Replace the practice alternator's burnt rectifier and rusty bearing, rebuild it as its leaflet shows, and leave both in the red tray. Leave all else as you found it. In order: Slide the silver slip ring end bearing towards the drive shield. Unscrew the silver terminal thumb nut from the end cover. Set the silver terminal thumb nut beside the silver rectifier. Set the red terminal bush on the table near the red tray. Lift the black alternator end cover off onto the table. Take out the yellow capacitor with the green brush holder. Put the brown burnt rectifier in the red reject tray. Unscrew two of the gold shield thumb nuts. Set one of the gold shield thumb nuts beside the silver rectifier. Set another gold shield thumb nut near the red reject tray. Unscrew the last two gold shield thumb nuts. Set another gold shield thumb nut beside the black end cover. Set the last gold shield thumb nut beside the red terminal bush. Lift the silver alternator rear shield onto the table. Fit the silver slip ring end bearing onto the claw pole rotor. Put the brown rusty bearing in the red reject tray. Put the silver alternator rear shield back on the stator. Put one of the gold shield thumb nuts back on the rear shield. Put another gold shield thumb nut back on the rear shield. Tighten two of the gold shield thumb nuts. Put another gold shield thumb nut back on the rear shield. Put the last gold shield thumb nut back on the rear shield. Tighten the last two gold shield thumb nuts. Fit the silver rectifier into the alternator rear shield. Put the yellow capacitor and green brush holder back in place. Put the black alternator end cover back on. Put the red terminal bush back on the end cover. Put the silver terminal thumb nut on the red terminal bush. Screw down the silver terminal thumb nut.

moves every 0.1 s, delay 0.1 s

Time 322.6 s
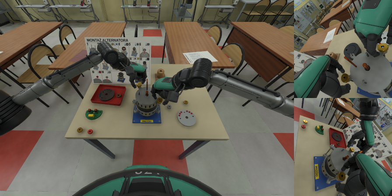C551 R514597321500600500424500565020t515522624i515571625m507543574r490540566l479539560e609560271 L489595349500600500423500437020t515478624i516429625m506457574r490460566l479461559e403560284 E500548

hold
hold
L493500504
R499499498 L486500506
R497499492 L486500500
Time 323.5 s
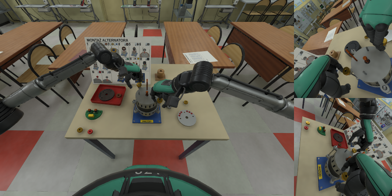C551 R513597317500600500424500565020t515522624i515571625m507543574r490540566l479539560e610560270 L483595348500600500423500436022t515478624i515424626m506457574r490460566l479461559e399560281 E500548

R505500505 L509500492i501506500
R505500508 L507500491i502508499
R506499509i499496500 L505500490i502510499
R508499508i499494500 L502500489i502512499
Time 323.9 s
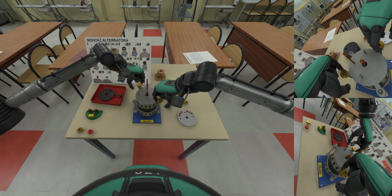C551 R515597318499600500424500565022t515522624i516575626m507543574r490540566l479539560e612559268 L486595346500600500423500436024t515478624i514422626m506457574r490460566l479461559e400561281 E500548

R510500505i499492499 L498500489i502513498
R511500502i499490499 L493500491i501514498
R510500499i500489498 L492500493i501513498
R508500494i501488498 L502499493i500510498
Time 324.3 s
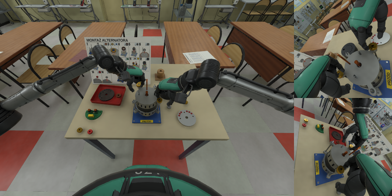C551 R519597320500600500424500565023t515522624i514577626m507543574r490540566l479539560e613558267 L486595342500600500422500437021t515478624i516428625m506457574r490460566l479461559e398561279 E500548

R506500493i502488498 L514499495e507499507
R505500503e503495499 L514499516i499496501
R501500514500499500500i502491499 L502500536i499492502
R481499510i501497500 L487500524
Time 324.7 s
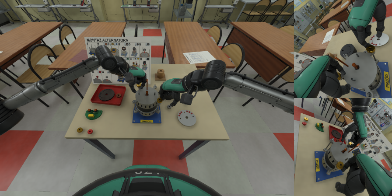C551 R522597320500600500424500565018t515522624i515567624m507543574r490540566l479539560e615556265 L489595343500600500423500437016t515478624i516436624m506457574r490460566l479461559e401560282 E500548

R463500496i500505501 L478500502i499495500
R476499482i499507501 L486499493
R500499476i499506501 L499499493i500501500
R511499487i500503500 L508499493
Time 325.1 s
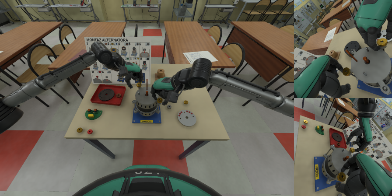C551 R513597319500600500424500565019t515522624i516569625m507543574r490540566l479539560e610559270 L484595348500600500423500437022t515478624i515425625m506457574r490460566l479461559e400560281 E500548

R507500501 L509500492i501506500
R505501508i500496499 L507501491i502509499
R506500509 L503501491i502510499
R508500507i499494499 L501500489i502512499
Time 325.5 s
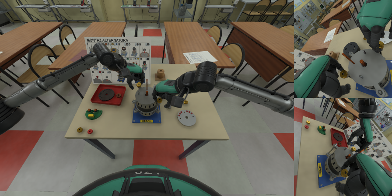C551 R515597318499600500424500565022t515522624i516576626m507543574r490540566l479539560e611558268 L486595346500600500423500436023t515478624i514422626m506457574r490460566l479461559e400560281 E500548

R509500505i499492499 L498500488i502513498
R511499502i499490499 L494500491i501514498
R511499499i500489499 L492500494i501513498
R508500494i501488499 L502499493i500510498
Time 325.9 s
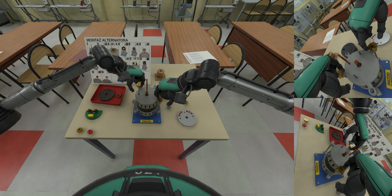C551 R518597320500600500424500565023t515522624i514577625m507543574r490540566l479539560e613557267 L486595342500600500422500437020t515478624i516428625m506457574r490460566l479461559e398560280 E500548

R506500493i502488499 L514500495i499504499
R505500504i502488499 L513500515i499496501
R502500514i502489499 L502499535i499492501
R481500509i501497499 L487499524i499493501
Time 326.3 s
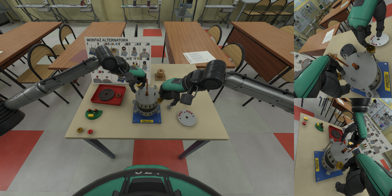C551 R522597320500600500424500565018t515522624i515568625m507543574r490540566l479539560e615556265 L489595343500600500423500437016t515478624i516436624m506457574r490460566l479461559e401561282 E500548

R463500495i500505500 L478500503i499495501
R476499483i499507501e491505509 L486500493i500498500
R499499476i500506501e508495491 L500499493
R510499487 L507499493
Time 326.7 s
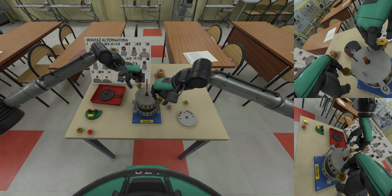C551 R513597319500600500424500565019t515522624i515568625m507543574r490540566l479539560e610560270 L484595348500600500423500437022t515478624i515425626m506457574r490460566l479461559e400560280 E500548

R507500501i500501500 L509499492i501506500
R505500508 L508500491i502508500
R506500508i499496499 L504500490i502510499
R508500507i499494499 L501500489i502511499
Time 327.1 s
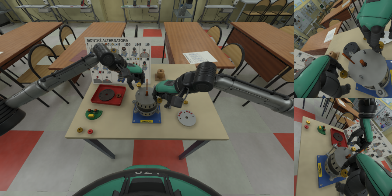C551 R515597318499600500424500565022t515522624i516576626m507543574r490540566l479539560e611558269 L486595346500600500423500436023t515478624i514422626m506457574r490460566l479461559e400561281 E500548

R509500505i499492499 L498500489i501513499
R511500502i499491499 L493500491i501514498
R511500499i500490499 L492500493i500513498
R508499494i501488499 L502500493i500510498e498497500
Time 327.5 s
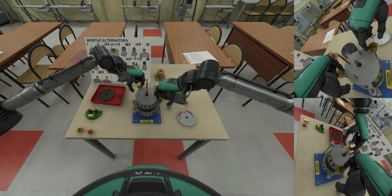C551 R518597320500600500424500565023t515522624i514577626m507543574r490540566l479539560e613557267 L486595342500600500422500437021t515478624i516427626m506457574r490460566l479461559e398561279 E500548

R506500493i502488499 L514499495
R506500504i502487498 L513499516i499496501
R502499514 L502499535i499493501
R481499509i501496499 L488499524i499493501
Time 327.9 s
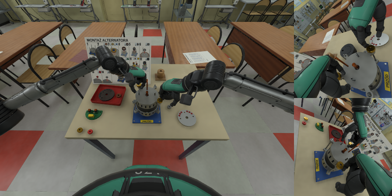C551 R522597320500600500424500565019t515522624i515568625m507543574r490540566l479539560e615556265 L489596343500600500423500437016t515478624i516436624m506457574r490460566l479461559e401561282 E500548

R463500495i500505501 L478500502
R476500483i500507501 L485500493
R499499476i500506501 L499500493
R510499487i500503500 L508499493
